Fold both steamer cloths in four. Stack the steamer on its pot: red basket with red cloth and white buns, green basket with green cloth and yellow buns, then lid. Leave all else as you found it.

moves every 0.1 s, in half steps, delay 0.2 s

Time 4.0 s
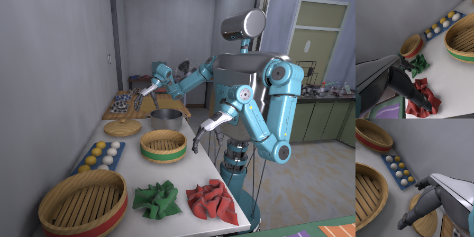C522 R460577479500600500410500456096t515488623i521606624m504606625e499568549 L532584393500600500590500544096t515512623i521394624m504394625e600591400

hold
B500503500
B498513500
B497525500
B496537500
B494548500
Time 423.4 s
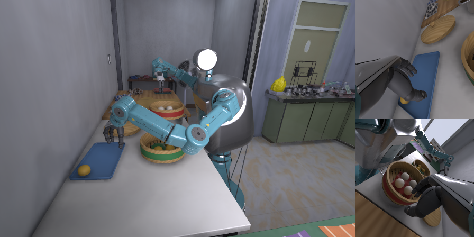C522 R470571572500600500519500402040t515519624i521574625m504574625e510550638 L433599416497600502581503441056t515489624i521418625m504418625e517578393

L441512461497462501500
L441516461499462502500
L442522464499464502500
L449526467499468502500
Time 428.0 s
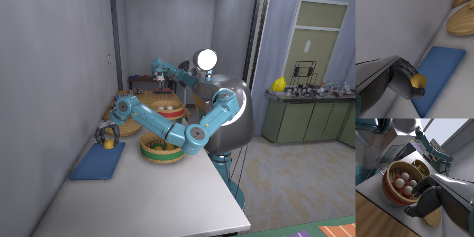C522 R469571572500600500519500402040t515519624i521574625m504574625e510550638 L431598416496600500597504476040t515481624i521426625m504426625e518578393

L593498567501524498500
L591498566503524499500
L588498562503522499500
L583502560501522498500
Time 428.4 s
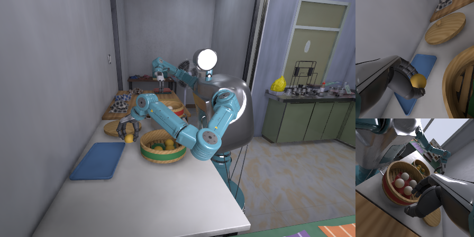C522 R469571572500600500519500402040t515519624i521574625m504574625e510550638 L449597430496600500592504460040t515481624i521426625m504426625e528580386

L579506558501520498500
L575514554502520496500
L568526549501518498500
L555536539501514498500
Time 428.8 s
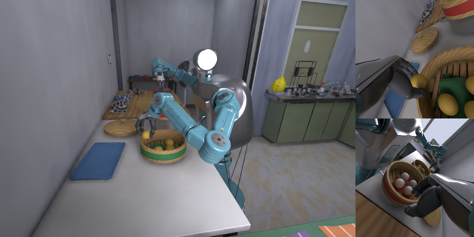C522 R469571572500600500519500402040t515519624i521574625m504574625e510550638 L467598442496600501585504447040t515481624i521427625m504426625e536580383

L535542526503510499500
L518544514
L510548507
L504544506
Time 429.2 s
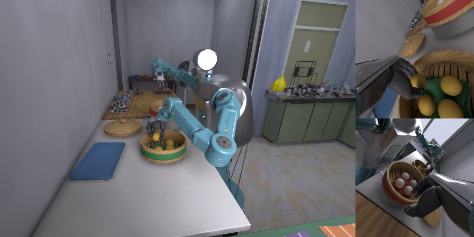C522 R470571572500600500519500402040t515519624i521574625m504574625e510550638 L477605449497600502580504440040t515481624i521427625m504426625e541582382

L500538511500502500500
L495530515
L495528515
L497520512
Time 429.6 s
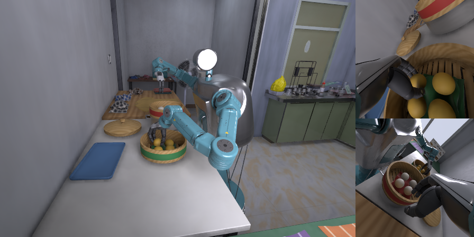C522 R470571572500600500519500402040t515519624i521574625m504574625e510550638 L477614451497600502579504439040t515481624i521427625m504426625e544586382

hold
hold
hold
Lt500498500i500501500
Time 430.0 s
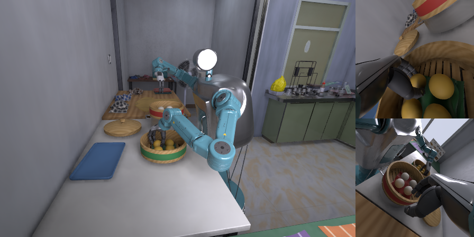C522 R469571572500600500519500402040t515519624i521574625m504574625e510550638 L477617453497600502579504439039t515481624i521427625m504426625e543588384

Lt500501500i500498500m500497500
Lt500505500i500494500m500494500
Lt500506500i500493500m500493500
hold
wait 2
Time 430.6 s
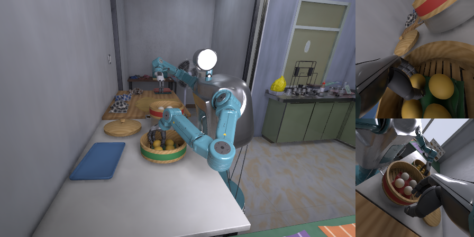C522 R469571572500600500519500402040t515519624i521574625m504574625e510550638 L477617453497600502579504439048t515484624i521422625m504421625e543588384

hold
L500492500
L500478500
L500466500
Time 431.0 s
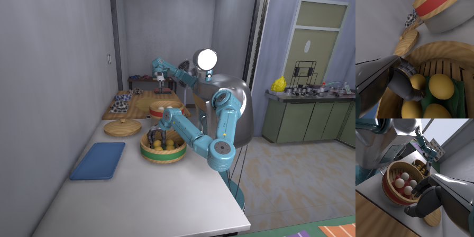C522 R469571572500600500519500402040t515519624i521574625m504574625e510550638 L477617453497600502579504439052t515487624i521419625m504419625e543588384

L500462500
L500462500
L500462500
L501468498
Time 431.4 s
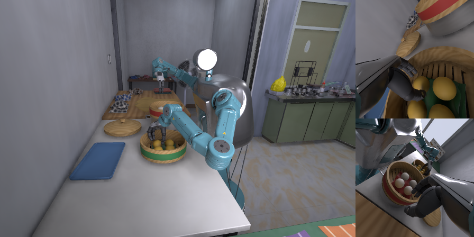C522 R469571572500600500519500402040t515519624i521574625m504574625e510550638 L477611453497600502579504439053t515487624i521419625m504419625e541586384

L502474496
L501478494500504500500
L501480487498510499500
L502480481498516499500
